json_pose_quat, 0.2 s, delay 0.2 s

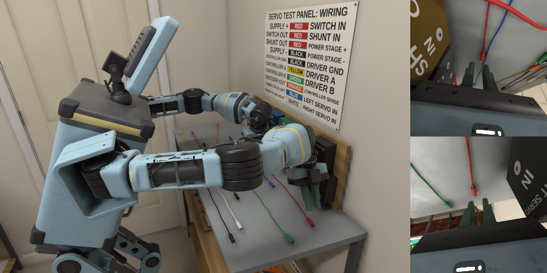R 620 -330 62, 0 -43 -90, 100 0 0, 19. L 618 103 62, 1 42 -91, -100 0 0, 19. Base. Camera 185 -853 594, 20 89 -41, 96 -26 -7
{"right": {"position": [0.620, -0.330, 0.062], "rotation": [0.156, 0.689, 0.690, -0.158], "gripper": 0.019}, "left": {"position": [0.618, 0.103, 0.062], "rotation": [0.155, -0.689, 0.691, 0.152], "gripper": 0.019}, "base": [0.000, 0.000, 0.000]}

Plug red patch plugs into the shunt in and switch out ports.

{"right": {"position": [0.613, -0.335, 0.026], "rotation": [0.148, 0.720, 0.657, -0.165]}, "left": {"position": [0.612, 0.113, 0.027], "rotation": [0.145, -0.725, 0.655, 0.158]}}
